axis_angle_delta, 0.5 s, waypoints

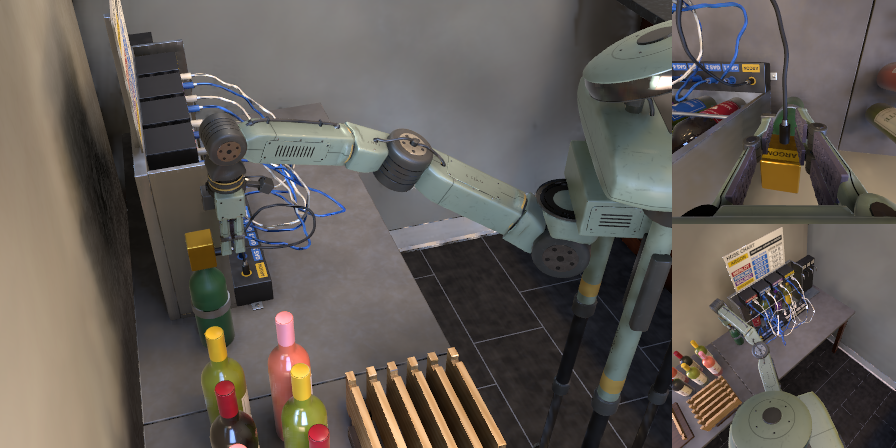R 872 97 1046, 9 -11 -99, -38 92 -14, 28. Base. Camera 529 1132 1924, 10 -78 -62, -99 -11 -3

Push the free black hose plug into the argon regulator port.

position: -7.0 -2.8 4.9; rotation: -0.23 -0.18 -0.96 0.5; gripper: 4.5
base: 0.0 0.0 0.0
